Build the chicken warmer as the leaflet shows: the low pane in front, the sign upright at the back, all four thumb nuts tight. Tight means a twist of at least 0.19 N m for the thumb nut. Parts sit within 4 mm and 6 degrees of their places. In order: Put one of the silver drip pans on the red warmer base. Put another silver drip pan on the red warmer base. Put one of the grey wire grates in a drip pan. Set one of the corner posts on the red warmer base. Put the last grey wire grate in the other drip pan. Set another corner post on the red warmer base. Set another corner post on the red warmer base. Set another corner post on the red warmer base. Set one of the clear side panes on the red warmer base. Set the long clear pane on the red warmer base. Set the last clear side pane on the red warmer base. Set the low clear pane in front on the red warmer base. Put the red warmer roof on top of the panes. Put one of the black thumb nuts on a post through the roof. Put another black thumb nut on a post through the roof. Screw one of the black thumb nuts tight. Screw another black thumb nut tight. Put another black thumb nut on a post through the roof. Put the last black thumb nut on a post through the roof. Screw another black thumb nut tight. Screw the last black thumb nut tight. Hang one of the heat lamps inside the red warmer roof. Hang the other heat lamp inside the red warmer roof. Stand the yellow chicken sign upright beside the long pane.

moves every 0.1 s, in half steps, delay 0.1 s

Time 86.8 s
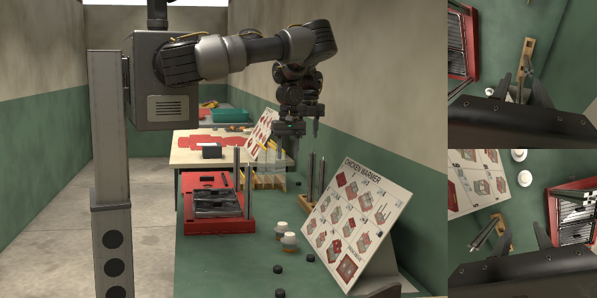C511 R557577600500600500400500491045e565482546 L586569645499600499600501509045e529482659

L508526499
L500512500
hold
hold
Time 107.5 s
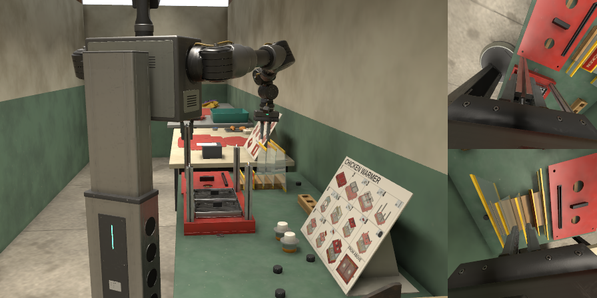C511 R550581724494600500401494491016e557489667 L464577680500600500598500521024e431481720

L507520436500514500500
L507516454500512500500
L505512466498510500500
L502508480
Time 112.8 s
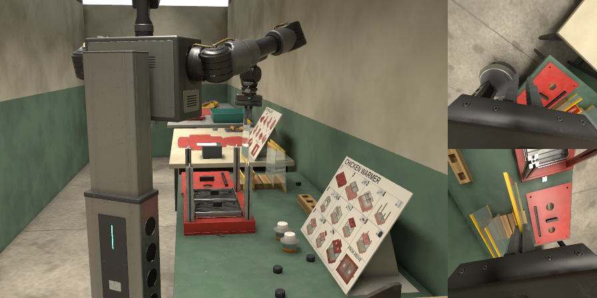C511 R528562702494600500401494491004e565472655 L414575762500600499587501549016e365480737

L475508546502494500500e502510502
L490504522e502510502
L498500506e500500500
hold
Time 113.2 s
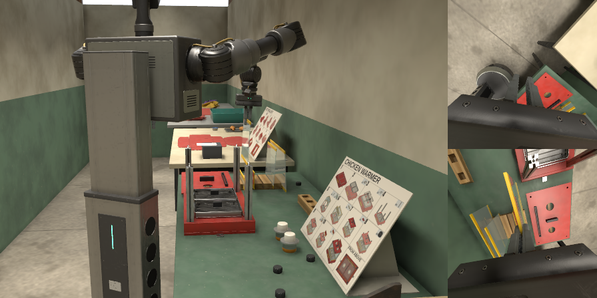C511 R528562702494600499401494491004e565471655 L411577769500600500586500551016e365481737

L500500498
hold
B500500495
B501500485
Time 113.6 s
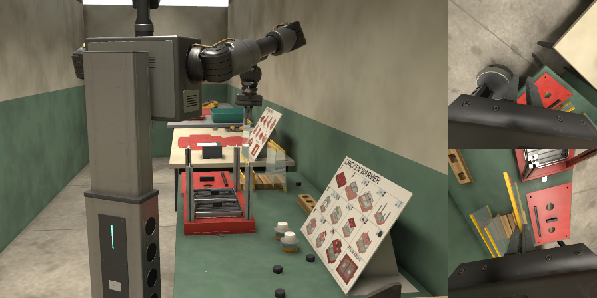C511 R528562701494600499401494491004e565472654 L411577769500600500586500551016e366481737

B501500473
R504500498 L506498498 B502500463
R506500496 B502500454
B502500446
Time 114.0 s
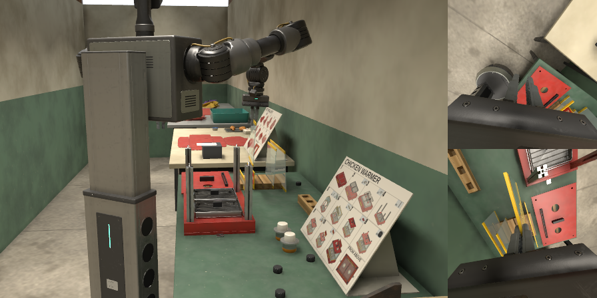C511 R538562691494600500400494502004e570472640 L430577770500600500591500541016e381481744

R502498498 L502500500 B503500439
B504500433
B504500426
R501500498 B503500422
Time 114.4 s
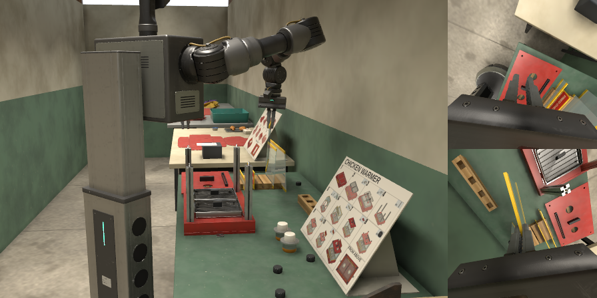C511 R554562669494600501403494522004e576472612 L464577768500600500597500522016e411481752

L501498498 B503500421
B504500420
B504500422
B504500423
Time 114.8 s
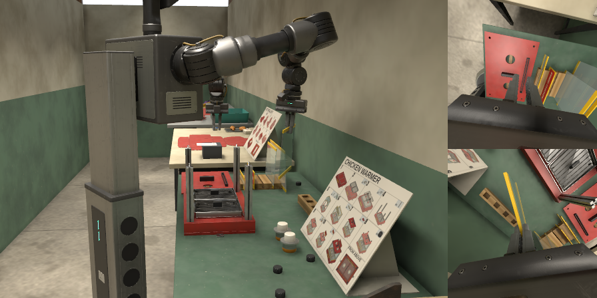C511 R567562637495600503411494545004e575472578 L504577756500600500600500498016e448481753

B504500428
B503500433
B503500439
R497496500 B503500447
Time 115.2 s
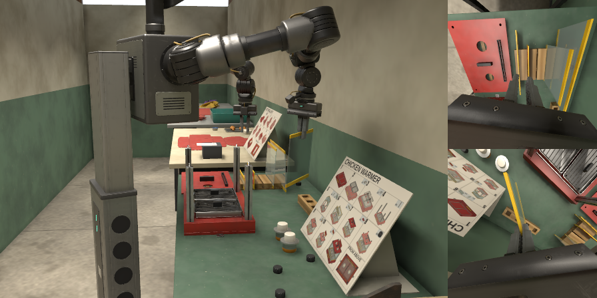C511 R572562610495600504422494562004e567472550 L534577739500600500598500478016e479481747

B502500456
R499498504 L497500503 B502500465
B502500475
R499498504 L497500503 B501500486
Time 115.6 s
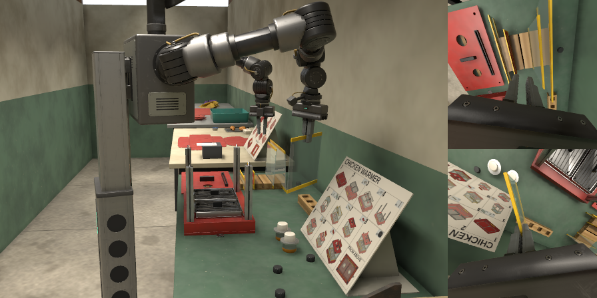C511 R573562595496600504429494570004e561472536 L549576727500600500594500467016e495481742

R499498504 L496500505
hold
hold
hold
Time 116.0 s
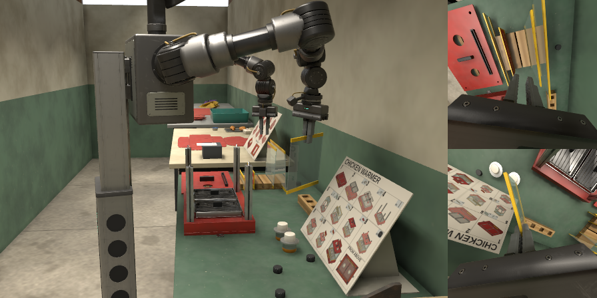C511 R572562594496600504430494571004e560472535 L549577727500600500594500466016e496481741

hold
hold
hold
L500500500
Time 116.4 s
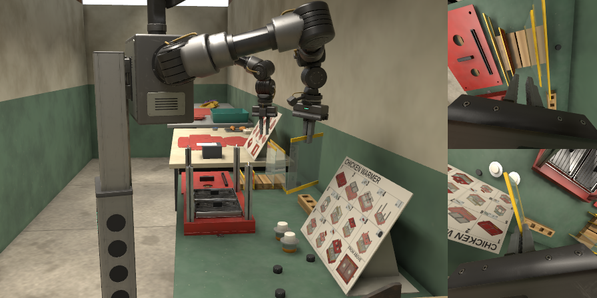C511 R572562594496600504430494571004e560472535 L550577727500600500594500466016e496481742

hold
hold
R498496499500486500500 L508492518500494500500
R494494498500468500500 L517484541501486498500
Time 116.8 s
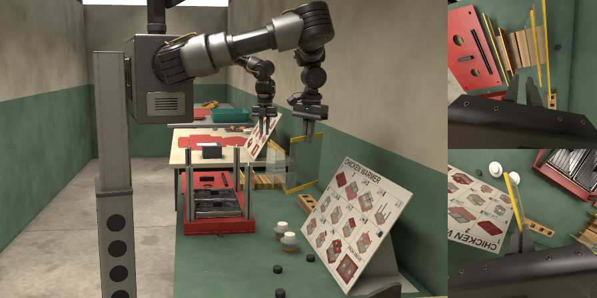C511 R572561594496600504427494568004e560471536 L550576728500600500595500468016e496481741

R491492498498450499500 L528480566500478497500
R491490498500438497500 L536480584500472497500
R491488498498432499500 L540486595500470497500
R491490495500430500500e494478510 L540500592500470497500
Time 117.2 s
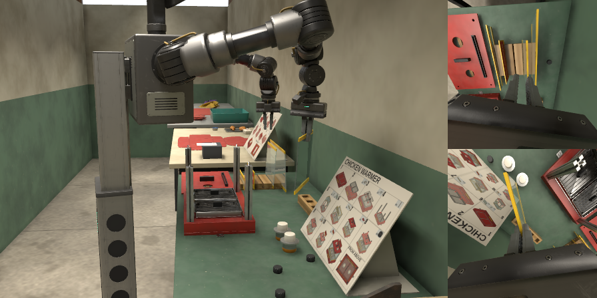C511 R571560594496600502405495531004e560469537 L557572745501600500599499487016e498482739

R491490495500428500500e494478510 L537522582501470496500
R490490497500428500500e493478508 L532540570503472497500
R490488497499432502500 L521542547501480498500
R490490497499436502500 L512536523501486498500e526550470
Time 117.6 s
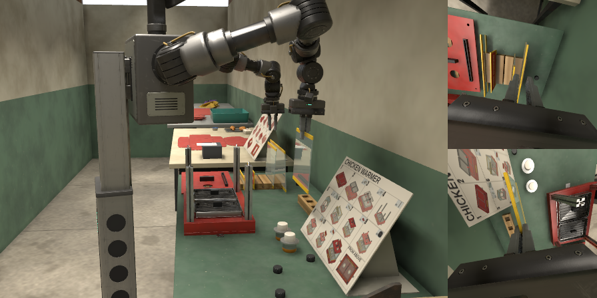C511 R569558593495600499402495479004e558464538 L564579759503600500600497506016e507494731

R493492496499452502500 L503522508e510530485
R494494498500468500500 L500510503501498498500e503514497
R497496497500482500500 L500502500
hold
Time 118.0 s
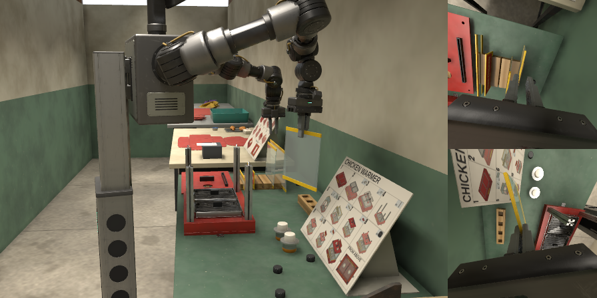C511 R567557592495600497412494453004e558462539 L565582761504600501600496509016e508498729

R500498500
hold
L500502497
L499506480
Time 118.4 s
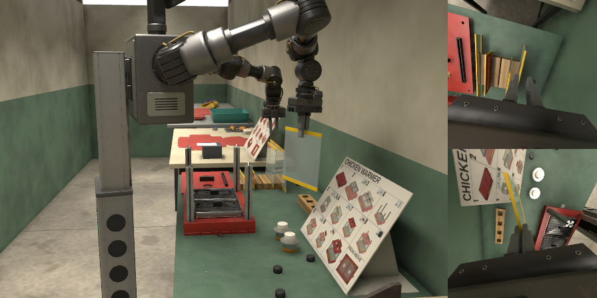C511 R568557592495600497412494453004e558462539 L565582760504600501600496509016e508498729

L501510459
L505512439
L506516426498500499500
L505518420
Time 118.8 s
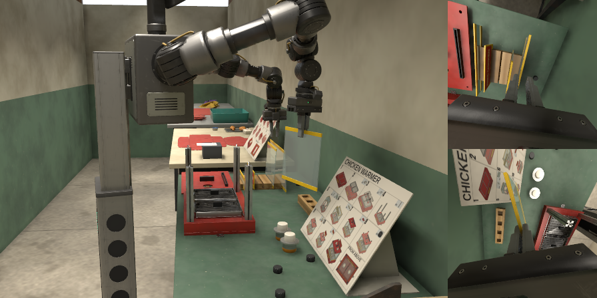C511 R568557592495600497412494453004e558462539 L566585748504600501599496509016e506496733

L504522425
L504534440
L503544460498498499500
L503546481
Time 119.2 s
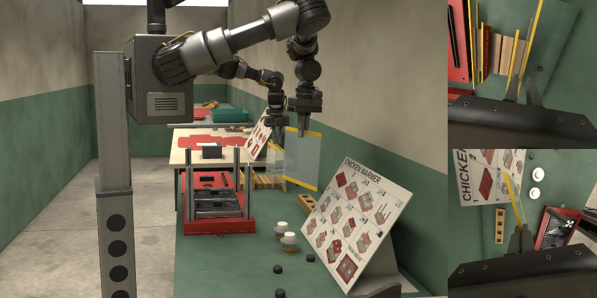C511 R568557592495600497412494453004e558462539 L566592736505600500599495510016e506500732

L501538496500500500500
L500520500
L500506500
hold
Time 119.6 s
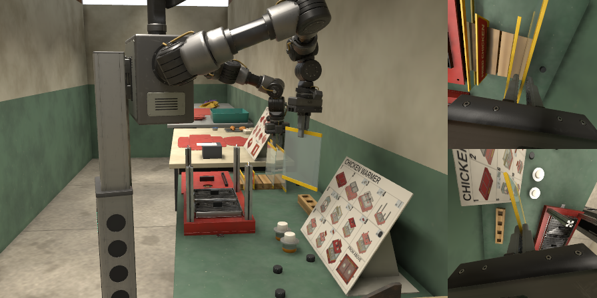C511 R568557592495600497412494453004e558462539 L567597735505600500599495510016e507504730

L498498499501500498484
L498500499
hold
hold
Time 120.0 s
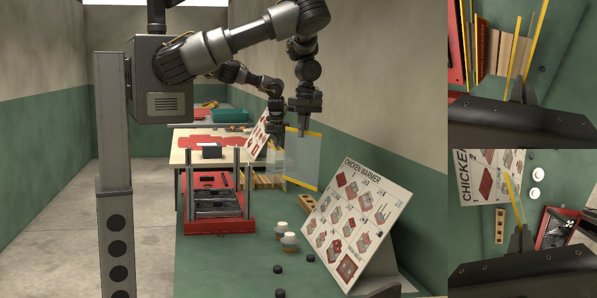C511 R567557592495600497412494453004e558462539 L567597735505600501599495510004e507503731

L499496502
L499478502
L498452499
L499432492
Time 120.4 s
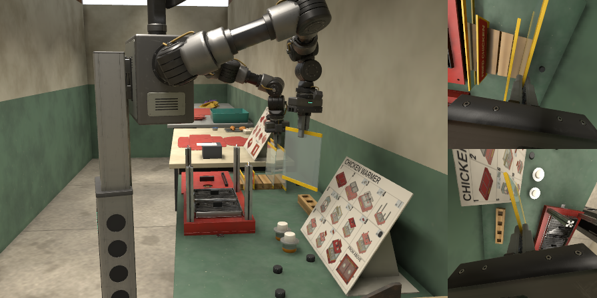C511 R568557592495600497412494453004e558462539 L567593735505600501599495510004e506500732

L502420483
L507410467
L512404452e506428484
L516404442e509418474
